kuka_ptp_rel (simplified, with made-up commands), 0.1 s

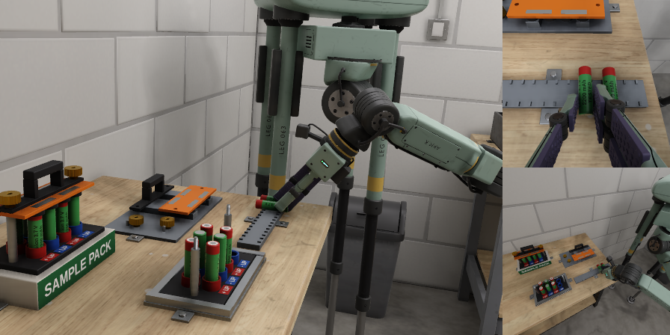R joints -53 71 76 133 73 80 33, 509 -204 834, -25 -57 -78, -92 39 1, 20. Torso joints 580. Base. Camera 1518 -432 1165, -96 15 -25, 14 99 6

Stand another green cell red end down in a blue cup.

PTP_REL {A1 0.14, A2 0.19, A3 0.00, A4 -0.02, A5 0.03, A6 0.04, A7 -0.17}
